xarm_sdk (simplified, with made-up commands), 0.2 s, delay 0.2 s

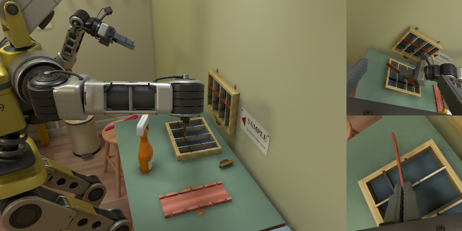R 522 -99 67, 33 38 -86, 76 -65 0, 2. L 432 128 333, 66 -59 -46, -43 -80 41, 110. Base. Camera -51 -844 666, 48 70 -52, 81 -58 -3
right.set_servo_cartesian([521.7, -98.9, 66.7, 179.9, -30.6, 49.2])
right.set_gripper_position(15)
left.set_servo_cartesian([431.5, 128.1, 333.4, 137.7, -52.0, 7.3])
left.set_gripper_position(850)
base.move(0.0, 0.0, 0.0)

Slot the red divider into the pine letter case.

right.set_servo_cartesian([530.9, -137.4, 56.6, 179.8, -30.6, 64.4])
right.set_gripper_position(0)
left.set_servo_cartesian([431.6, 128.0, 333.4, 137.7, -52.0, 7.3])
